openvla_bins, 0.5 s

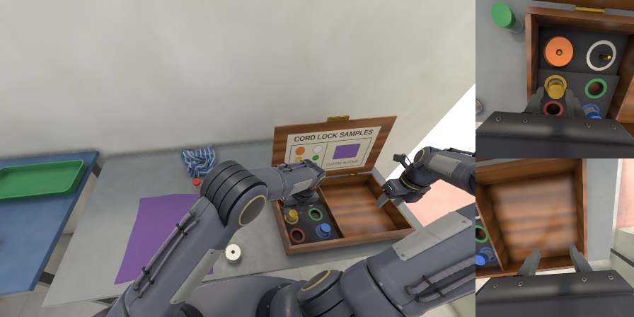R 534 158 689, 1 67 74, 100 -7 6, 58. L 208 196 726, 0 68 73, 99 -10 9, 42. Base. Head -8 47. Camera 1545, 0 -68 -73

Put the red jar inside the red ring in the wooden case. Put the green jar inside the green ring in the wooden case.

38 122 140 135 166 165 134 54 92 134 128 128 128 97 128 128 128 128 128
